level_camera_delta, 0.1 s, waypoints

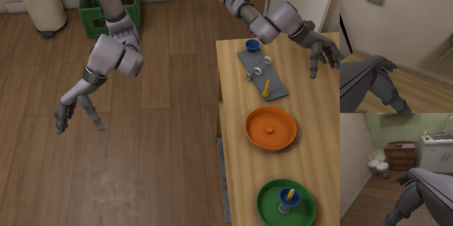R -313 839 538, 5 78 -62, -99 13 8, 96, tips 15 -12 123, 26 105 124, 5 106 125, -16 106 122, -40 102 103. L 409 918 760, 22 68 -70, -85 -21 -47, 96, tips 15 12 123, 26 -105 124, 5 -106 125, -16 -106 122, -40 -102 103. Base. Camera 1132, -7 82 56, 100 8 0

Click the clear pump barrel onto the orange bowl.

R501500500500500500500 L501500500500500500500 B516352631
